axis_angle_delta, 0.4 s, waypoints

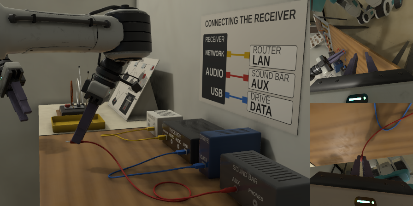R 437 2 81, -35 27 -90, -70 -71 6, 10. L 405 258 114, 0 -71 -71, 0 71 -71, 30. Camera -41 -778 338, 69 70 -18, 71 -70 0

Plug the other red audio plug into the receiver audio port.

right position: 2.7 -2.4 0.0; rotation: -0.09 0.04 0.99 31.9; gripper: 0.0
left rotation: -0.94 0.01 0.35 0.1
